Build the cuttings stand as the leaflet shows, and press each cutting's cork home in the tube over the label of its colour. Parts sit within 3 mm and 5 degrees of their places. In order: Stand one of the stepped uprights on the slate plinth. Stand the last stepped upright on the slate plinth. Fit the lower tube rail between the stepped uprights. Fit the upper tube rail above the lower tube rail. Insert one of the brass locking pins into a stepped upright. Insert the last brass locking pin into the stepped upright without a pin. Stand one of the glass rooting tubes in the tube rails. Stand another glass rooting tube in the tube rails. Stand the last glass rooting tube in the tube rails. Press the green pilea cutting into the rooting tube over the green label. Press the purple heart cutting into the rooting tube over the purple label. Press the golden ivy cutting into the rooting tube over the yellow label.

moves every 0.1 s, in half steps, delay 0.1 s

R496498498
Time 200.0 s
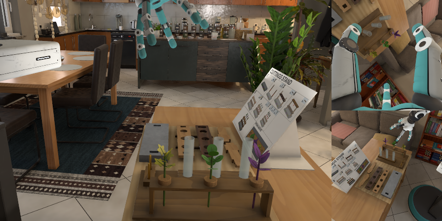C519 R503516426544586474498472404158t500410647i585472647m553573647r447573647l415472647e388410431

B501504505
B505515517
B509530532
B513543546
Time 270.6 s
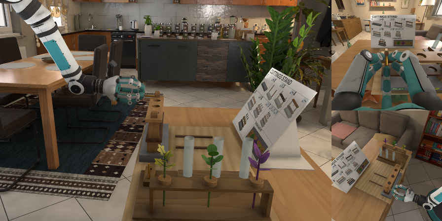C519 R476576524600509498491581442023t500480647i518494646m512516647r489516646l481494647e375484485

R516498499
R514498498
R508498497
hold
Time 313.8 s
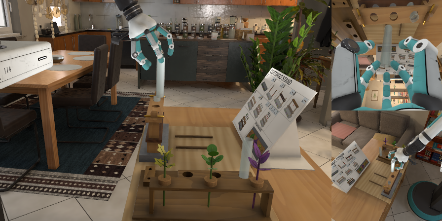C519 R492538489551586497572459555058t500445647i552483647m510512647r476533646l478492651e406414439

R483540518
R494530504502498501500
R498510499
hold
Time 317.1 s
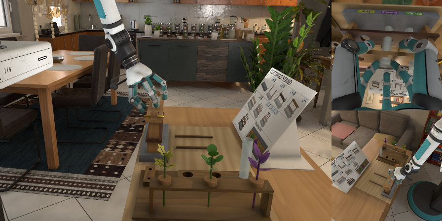C519 R489578495550587492571465561058t500445647i552483647m510513647r476533646l477492651e426434464

Rm504505500l493501500
Rm504505500l494499499
Rm504505499l495497499
Rm503505500l498498499
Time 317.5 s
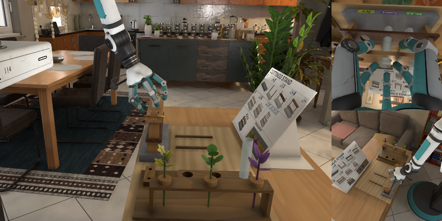C519 R489579495549587492571465561063t500445647i552483647m515519647r476533646l470492650e426434464

Rl502499498
Rl504501497
Rl504501497
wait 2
R490472498
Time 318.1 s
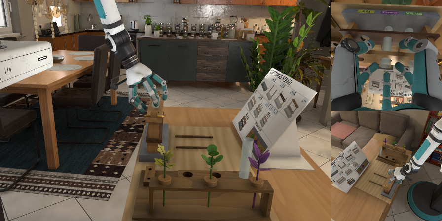C519 R489579495550587492571465561066t500445647i552483647m517523647r476533646l473491647e426434464

R485444495
R490426482500502500500
R507426466500506500500
R538452447503510499500
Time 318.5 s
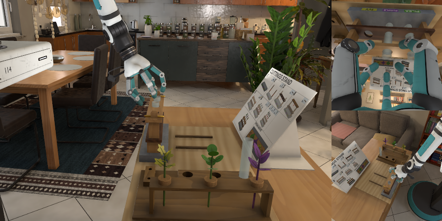C519 R487567493550586492572465560067t500445647i552483647m517523647r476533646l473491646e419425456

R561482434503514499500
R574500426503514499500
R575500427501514498500
R574500426501514498500
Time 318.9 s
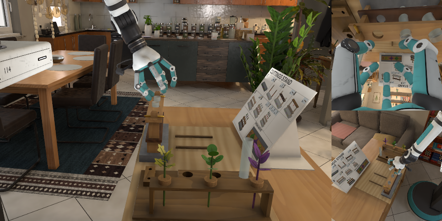C519 R498563480549586490576463554067t500445647i552483647m517523647r476533646l473491646e423425450

R574500426503514499500
R574500426503516499500
R574502426503516499500
R573502428503514499500
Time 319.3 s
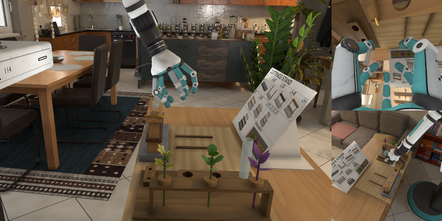C519 R514564464548587486581462544067t500445647i552483647m517523647r476533646l473491646e431427444

R574502426502514496500
R574500426502514496500
R574500426503514499500
R574500426503514499500
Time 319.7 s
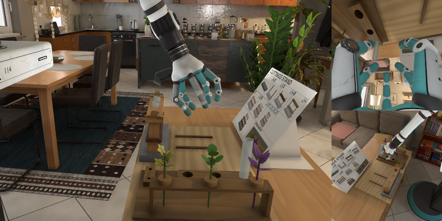C519 R530565449547586482585461535067t500445647i552483647m517523647r476533646l473491646e440431438

R573502428501514498500
R571512431501514498500
R563522439503512499500
R543536458
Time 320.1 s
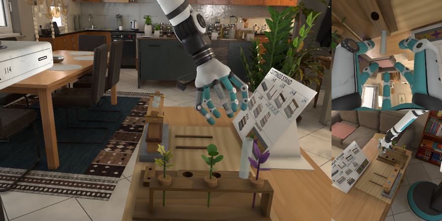C519 R545566433545587479588460525067t500445647i552483647m517523647r476533646l473491646e448438432

R523540478501502498500
R508526493
R501508498
hold
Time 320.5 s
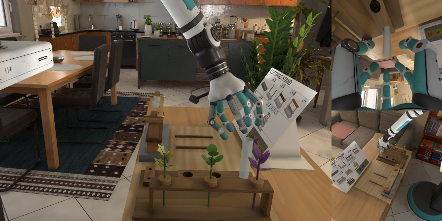C519 R552574427544587478589460522067t500445647i552483647m517523647r476533646l473491646e455445430

hold
R504522495
R510544493
R510548493
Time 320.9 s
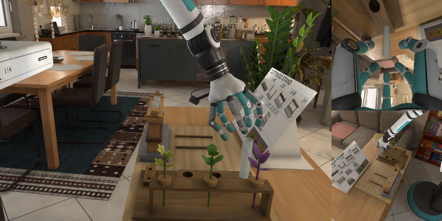C519 R553577427545587478589460522067t500445647i552483647m517523647r476533646l473491646e457449430

R507532494501500498500
R503516495
hold
hold
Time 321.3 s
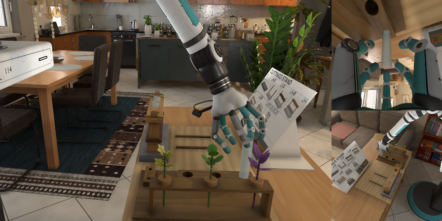C519 R555584426545587478589459522067t500445647i552483647m517523647r476533646l473491646e459452430

hold
Rm496495501l506502501
hold
Rl506502500
Rm495494499l507502500
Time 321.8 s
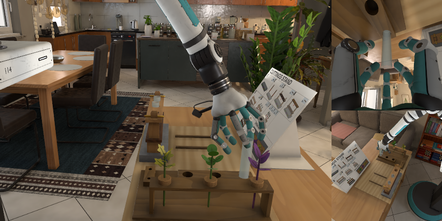C519 R555584426545586478589459522064t500445647i552483647m515520648r476533646l476492648e460452430

Rm496495499l507502499
Rm495493498l508502499
Rm494493497l509503498
Rm492492496l510504496
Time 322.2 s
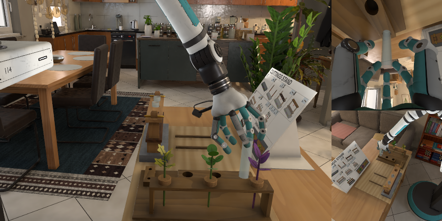C519 R555583426545586478588459522061t500445647i552483647m513516648r476533646l481493649e459452430

Rm491492495l512506494
Rm489491493l513506493
Rl512507493
hold
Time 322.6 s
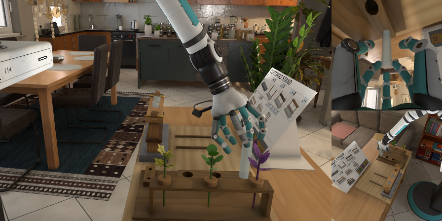C519 R555583426545586478589459522061t500445647i552483647m513516648r476533646l482493648e459452430

R496496498
R498474499
R498448499
R498424499
R496414498
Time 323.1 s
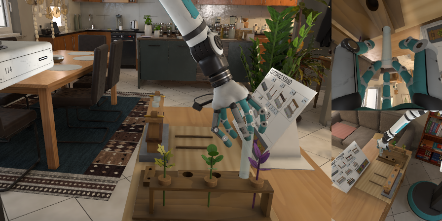C519 R554577426545586478589459522061t500445647i552483647m512516648r476533646l482493648e457449430

R496402500
R490396502500498500500
R480396511500496500500
R467402520500494500500
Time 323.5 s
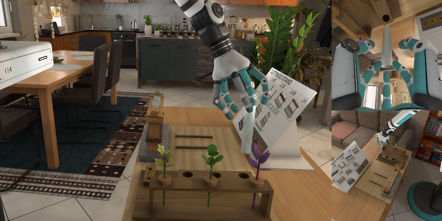C519 R553556427546586479588459523061t500445647i552483647m512516648r476533646l482493648e449438429

R450414532500492500500
R437428541499490502500
R425450549499486502500
R418468555500484500500
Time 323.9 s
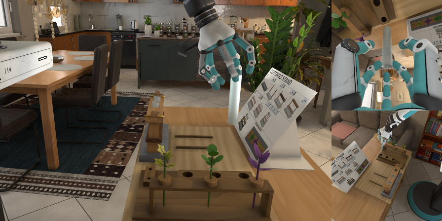C519 R543539435547586482586459529061t500445647i552483647m512516648r476533646l482493648e434426429

R412486557500484500500
R412494558500484500500
R412500558502484501500
R412500558502484501500
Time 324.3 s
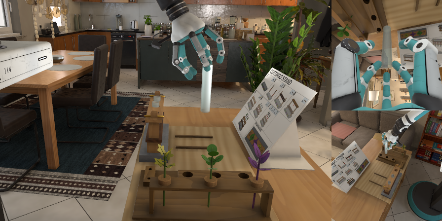C519 R522537450550586488581459541061t500445647i552483647m512516648r476533646l482493648e418417431

R412500558502484501500
R411500560499484502500
R412502558499484502500
R412502558502484501500
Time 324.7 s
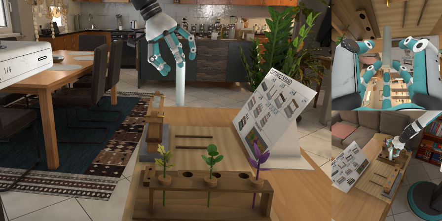C519 R506537463550586493577459549061t500445647i552483647m512516648r476533646l482493648e410414432

R413508555502484501500
R422516550502486501500
R447532533501490503500
R475542515
